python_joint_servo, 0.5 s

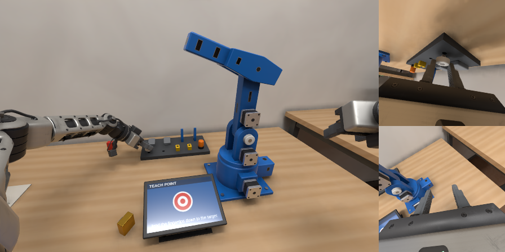R joints 112 29 -96 97 70 -62 -124, 576 -40 273, 71 25 -66, 35 -94 2, 49. L joints 94 78 -116 63 -41 37 -56, 530 567 52, 68 -19 -71, 26 96 0, 30. Torso joints 239. Base. Head 35 25. Camera 115 53 445, 74 52 -42, 57 -82 0
right.servo_j([1.960, 0.506, -1.682, 1.692, 1.230, -1.074, -2.168])
right.gripper.move(0.049)
left.servo_j([1.649, 1.353, -2.029, 1.101, -0.712, 0.649, -0.973])
left.gripper.move(0.030)
torso.move(0.239)
base.move(0.000, 0.000, 0.000)
head.move(0.611, 0.437)

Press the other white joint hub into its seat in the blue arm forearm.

left.servo_j([1.703, 1.389, -2.019, 1.176, -0.790, 0.666, -0.962])
left.gripper.move(0.020)
